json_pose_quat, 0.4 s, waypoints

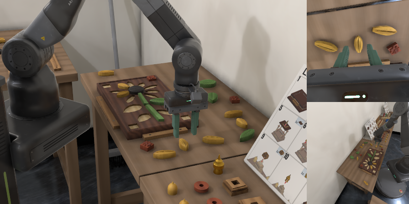R 174 -453 55, 0 0 -100, -74 67 0, 41. Camera -822 -928 679, 78 45 -44, 50 -86 0
{"arm": {"position": [0.174, -0.453, 0.055], "rotation": [0.001, -0.403, 0.915, -0.002], "gripper": 0.041}}

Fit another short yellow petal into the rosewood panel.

{"arm": {"position": [0.174, -0.451, 0.024], "rotation": [0.001, -0.396, 0.918, -0.002]}}
